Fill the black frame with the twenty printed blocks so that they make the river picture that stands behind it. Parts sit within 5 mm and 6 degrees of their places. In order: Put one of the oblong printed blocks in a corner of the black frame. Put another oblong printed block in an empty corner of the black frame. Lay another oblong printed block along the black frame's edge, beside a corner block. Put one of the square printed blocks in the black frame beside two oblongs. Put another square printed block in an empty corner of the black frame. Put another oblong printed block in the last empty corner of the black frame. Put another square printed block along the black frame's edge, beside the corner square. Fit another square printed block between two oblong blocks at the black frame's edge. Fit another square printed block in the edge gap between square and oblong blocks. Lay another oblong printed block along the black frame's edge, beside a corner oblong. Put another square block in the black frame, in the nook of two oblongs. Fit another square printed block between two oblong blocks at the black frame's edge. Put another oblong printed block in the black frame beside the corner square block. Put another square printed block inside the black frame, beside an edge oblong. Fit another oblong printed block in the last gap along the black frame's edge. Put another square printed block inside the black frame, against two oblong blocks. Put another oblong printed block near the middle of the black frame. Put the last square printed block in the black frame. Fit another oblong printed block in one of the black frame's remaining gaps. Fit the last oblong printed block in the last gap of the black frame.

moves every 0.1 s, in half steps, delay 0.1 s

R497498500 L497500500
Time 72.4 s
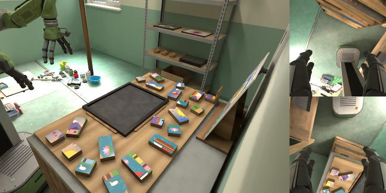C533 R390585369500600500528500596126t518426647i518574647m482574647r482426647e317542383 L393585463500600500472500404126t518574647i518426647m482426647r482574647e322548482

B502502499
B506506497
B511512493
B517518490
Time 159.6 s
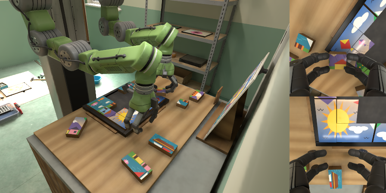C533 R506607362499600501559500581048t518468630i518532631m482532631r482468631e442557402 L520604420502600499401502489038t518527630i518473630m482473630r482526630e474553483

R563502442 L401504498499400504500
R562502443 L404506498500404503500
R549506456499498499500 L421508498501422504500
R533508468 L441508499501442504500
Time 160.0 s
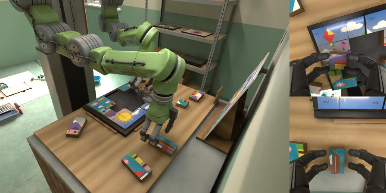C533 R517608351499600501559500581048t518468630i518532631m482532631r482468631e452551394 L503605419502600500424501435038t518527630i518473630m482473630r482526630e468556486

R517508483 L467506501500468503500
hold
Lt500496499i500507498m500507498r500494498
Lt500497499i500506498m500505498r500495498
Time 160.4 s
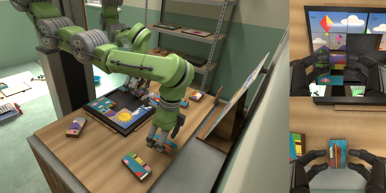C533 R521610348499600501559500581048t518468630i518532631m482532631r482468631e457546391 L497606419500600500438500422038t518527630i518473630m482473630r482526630e465558488

hold
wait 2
L501500501
hold
hold
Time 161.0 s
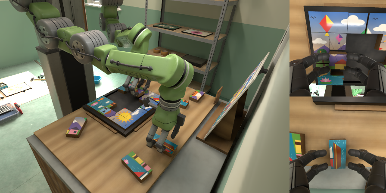C533 R521610348500600500559500581048t518468630i518532631m482532631r482468631e456546391 L498606419500600500437500422038t518527630i518473630m482473630r482526631e466558488

hold
R499502501 L496500501500498500500
R500506503 L497502500
R500510503 L497510500
R499510501 L499516501
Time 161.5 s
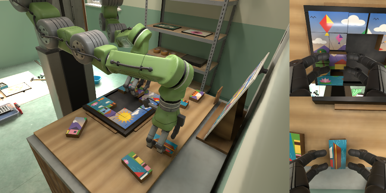C533 R521610348500600500559500581048t518468630i518532631m482532631r482468631e457546391 L497606418500600500438500421038t518527630i518473630m482473630r482526631e466558488

R499510501 L501520501
R499508501 L503516503
R497506503 L501508501
L500502503
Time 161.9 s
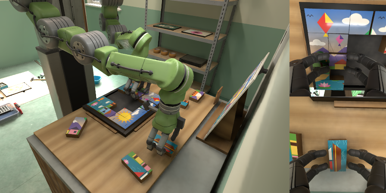C533 R521613348500600500559500581048t518468630i518532631m482532631r482468631e457547391 L498610418500600500438500421038t518527630i518473630m482473630r482526631e466559488

hold
hold
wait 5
Rt500505500i500495500m500495500r500505500 Lt500498499i500503499m500502499r500497499
Lt500500501i500501500m500501500r500499500
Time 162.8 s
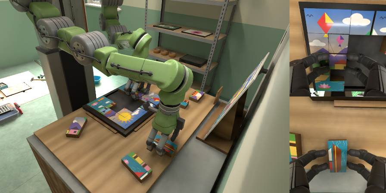C533 R521613348500600500559500581046t518469631i518531631m482531631r482469631e457547391 L498610418500600500438500421038t518527630i518473630m482473630r482526631e466560488

Ri500495500m500495500r500505500 Lt500501500i500499500m500499500r500501500
Rt500505500i500495500m500495500r500505500 Lt500502500i500498500m500498500r500502500
Rt500501500i500498499m500498499r500502499 Lt500503500i500497500m500497500r500503500
R497498503t500502499i500495498m500495498r500505498 Lt500504500i500495500m500496500r500505500
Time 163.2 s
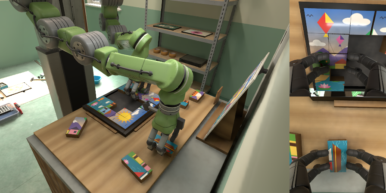C533 R521613348500600500559500581038t518473631i518527631m482527631r482473631e457547391 L498610418500600500438500421040t518529631i518472630m482472630r482527631e466560488

Rt500503498i500495498m500495497
Rm500496498
R497488503i500495498m500495498r500505498 L499496501m500499500
R497468503t500504498i500494498m500494498r500506498 L499488501
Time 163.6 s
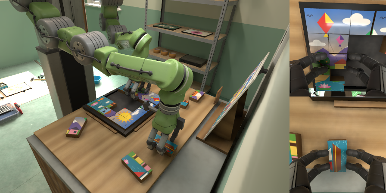C533 R521612348500600500559500581038t518473631i518527630m482526630r482473630e457547391 L498610418500600500438500421048t518532631i518468630m482469630r482532631e466560488

R491454514499494499500t500505498i500493497m500493497r500507497 L506484500500506500500e506504492
R478456532499482499500i500492497m500492497r500508497 L518484499500518500500
R456472559500466500500 L540488495499534499500
R439486586501448501500 L560494493500550500500
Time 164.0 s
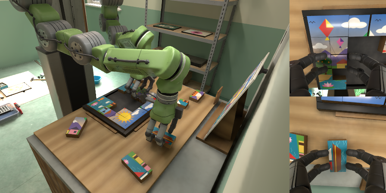C533 R518605352501600499552500586037t518473631i518527630m482526630r482473630e454548393 L501608418500600500432500427048t518532631i518468630m482469630r482532631e467560487

R423496607501436501500 L572498489500560500500
R417500616500430503500 L579498487499566499500
R413500620500428503500 L582498488499568499500
R414502621501426504500 L584498486499570499500
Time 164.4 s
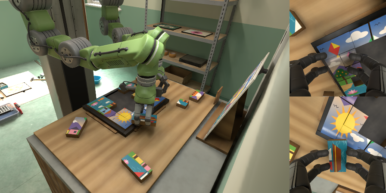C533 R501604376501600499503501600037t518473631i518527630m482526630r482473630e433559412 L518607415499600500405499468048t518532631i518468630m482469630r482532631e477561478

R414502621503426503500e408518569 L584498486499570499500e530500477
R414500621503426503500 L584498486499570499500
R413500620500426503500 L584500486499570499500
R413502620500426503500 L585500485499570499500e560506462
